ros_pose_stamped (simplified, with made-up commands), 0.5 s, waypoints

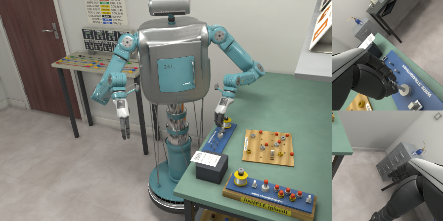R 492 -283 1021, 0 0 -100, 100 0 0, 96, tips 15 -12 123, 21 106 124, 4 106 125. L 373 177 909, 0 0 -100, -79 61 0, 5, tips 15 -36 125, 24 -57 126, 7 -57 125. Base. Camera 1696 -190 1778, -87 6 -49, 12 99 -7
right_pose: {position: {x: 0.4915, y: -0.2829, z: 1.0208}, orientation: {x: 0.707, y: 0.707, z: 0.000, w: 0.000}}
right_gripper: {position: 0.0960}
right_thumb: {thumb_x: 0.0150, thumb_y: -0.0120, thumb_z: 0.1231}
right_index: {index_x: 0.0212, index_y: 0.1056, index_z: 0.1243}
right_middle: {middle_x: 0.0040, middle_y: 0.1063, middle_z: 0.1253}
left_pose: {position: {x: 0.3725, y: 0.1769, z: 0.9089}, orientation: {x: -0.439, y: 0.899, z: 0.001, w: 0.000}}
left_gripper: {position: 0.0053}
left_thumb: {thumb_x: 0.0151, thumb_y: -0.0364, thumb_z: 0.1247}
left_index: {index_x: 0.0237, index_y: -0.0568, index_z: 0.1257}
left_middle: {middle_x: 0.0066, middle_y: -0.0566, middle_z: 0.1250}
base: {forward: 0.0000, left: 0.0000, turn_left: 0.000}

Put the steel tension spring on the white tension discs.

right_pose: {position: {x: 0.4917, y: -0.2828, z: 1.0207}, orientation: {x: 0.707, y: 0.707, z: 0.000, w: 0.000}}
left_pose: {position: {x: 0.3732, y: 0.1769, z: 0.8907}, orientation: {x: -0.439, y: 0.899, z: 0.002, w: -0.001}}
left_gripper: {position: 0.0000}
left_thumb: {thumb_x: 0.0160, thumb_y: -0.0415, thumb_z: 0.1231}
left_index: {index_x: 0.0234, index_y: -0.0541, index_z: 0.1249}
left_middle: {middle_x: 0.0065, middle_y: -0.0543, middle_z: 0.1240}
base: {forward: 0.0000, left: 0.0001, turn_left: 0.000}
